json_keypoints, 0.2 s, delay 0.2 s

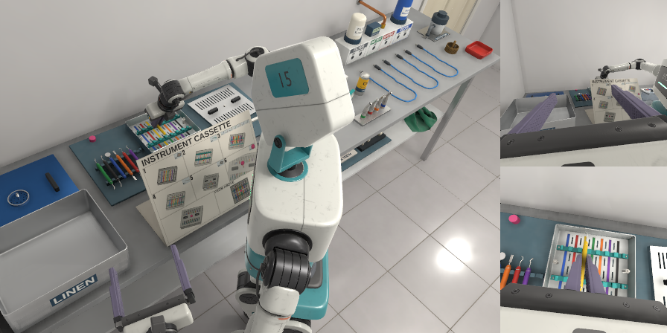R 521 -473 927, 32 -32 -89, -71 -70 0, 10. L 362 262 1197, 42 -90 -7, -88 -43 22, 128. Base. Camera 180 764 2093, -2 -68 -73, -99 -9 11
{"right": {"points": [482.8, -434.5, 1033.7, 531.9, -462.8, 926.9, 510.8, -483.9, 926.9]}, "left": {"points": [311.2, 370.6, 1205.1, 297.4, 230.5, 1213.1, 427.0, 294.0, 1180.3]}, "base": [0.0, 0.0, 0.000]}

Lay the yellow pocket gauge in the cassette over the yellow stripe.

{"right": {"points": [481.7, -434.9, 1010.2, 530.1, -463.7, 903.3, 511.0, -483.0, 903.3]}, "left": {"points": [311.0, 370.6, 1205.0, 297.2, 230.5, 1213.0, 426.8, 294.1, 1180.3]}}
